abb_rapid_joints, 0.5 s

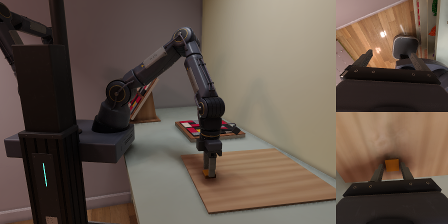R joints 90 34 -41 99 47 46 -79, -141 -575 34, 0 0 -100, -96 -27 0, 48. L joints 1 -4 3 105 -20 80 6, 340 286 314, 0 0 -100, 0 -100 0, 110. Torso joints 522. Base. Camera -914 -536 436, 96 13 -25, 13 -99 -1
T_ROB_R: MoveAbsJ [90.0,33.7,-40.8,98.7,47.1,46.4,-79.4], vmax, fine, tool0;
T_ROB_R: g_MoveTo 48.3;
T_ROB_L: MoveAbsJ [1.1,-4.4,2.9,105.5,-20.1,80.3,5.5], vmax, fine, tool0;
T_ROB_L: g_MoveTo 110.0;
Set_torso [522.4];
Set_base [0.0,0.0,0.0];

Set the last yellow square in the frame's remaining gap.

T_ROB_R: MoveAbsJ [90.1,33.9,-40.7,98.6,47.2,46.3,-79.5], vmax, fine, tool0;
T_ROB_R: g_MoveTo 31.5;
